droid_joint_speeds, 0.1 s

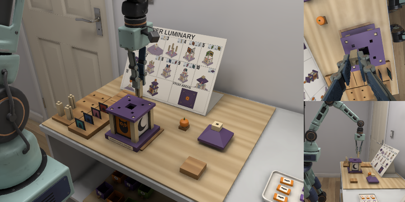R joints -10 21 -11 107 5 52 -94, 488 5 1019, 0 0 -100, -100 0 0, 17. Torso joints 388. Base. Camera -156 -507 1447, 69 50 -53, 57 -82 -3

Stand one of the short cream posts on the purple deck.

[0.06, 0.08, 0.01, 0.09, 0.03, -0.18, -0.08, 0.94, 0.001, 0.000, 0.000, 0.00]
